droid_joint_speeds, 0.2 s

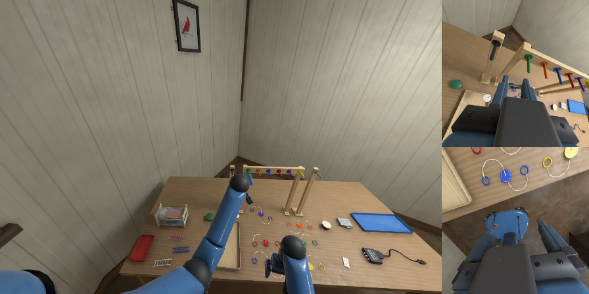R joints -7 2 113 0 -115 7, 428 -171 982, 0 0 -100, 0 -100 0, 94. L joints -22 33 94 -14 -76 35, 727 17 1214, 80 -6 -59, 15 -94 29, 29. Torso joints 801. Camera 118 18 1753, 85 17 -50, 20 -98 0

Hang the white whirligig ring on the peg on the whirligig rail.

[0.00, 0.00, 0.00, 0.00, 0.00, 0.00, 0.00, -0.31, 0.32, -0.59, -0.27, 0.19, 0.33, 1.00, 0.000]
